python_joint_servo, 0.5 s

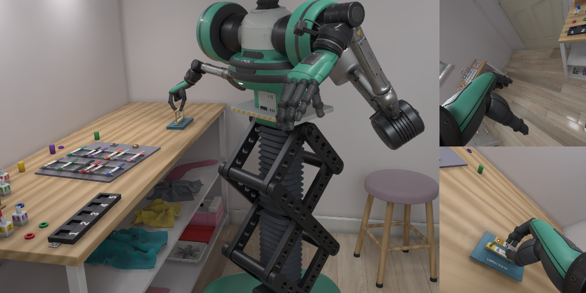R joints -42 19 94 72 71 -64 -46, -116 -752 84, 2 -3 -100, 62 -79 4, 9, tips 16 34 124, 25 58 126, 7 58 126, -10 43 56, -22 42 51. L joints -4 44 50 138 65 -109 9, 321 404 333, 0 0 -100, -100 0 0, 96, tips 15 12 123, 21 -106 124, 4 -106 125, -13 -107 122, -28 -104 102. Torso joints 298. Base. Camera 1012 1027 576, -58 -75 -31, -79 62 -4
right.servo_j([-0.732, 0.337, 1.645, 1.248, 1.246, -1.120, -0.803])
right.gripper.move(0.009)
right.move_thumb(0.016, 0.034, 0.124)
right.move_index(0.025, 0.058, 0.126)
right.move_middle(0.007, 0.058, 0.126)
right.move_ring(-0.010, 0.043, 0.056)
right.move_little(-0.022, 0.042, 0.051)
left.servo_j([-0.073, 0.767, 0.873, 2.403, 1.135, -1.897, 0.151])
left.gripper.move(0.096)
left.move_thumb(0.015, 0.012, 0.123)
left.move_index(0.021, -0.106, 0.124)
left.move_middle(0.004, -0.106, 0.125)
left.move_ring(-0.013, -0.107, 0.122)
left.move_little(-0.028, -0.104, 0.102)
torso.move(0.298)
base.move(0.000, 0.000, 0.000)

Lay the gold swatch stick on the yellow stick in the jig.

right.servo_j([-0.726, 0.336, 1.641, 1.238, 1.245, -1.114, -0.812])
right.gripper.move(0.000)
right.move_thumb(0.018, 0.051, 0.118)
right.move_index(0.023, 0.049, 0.123)
right.move_middle(0.006, 0.050, 0.122)
right.move_little(-0.021, 0.041, 0.052)
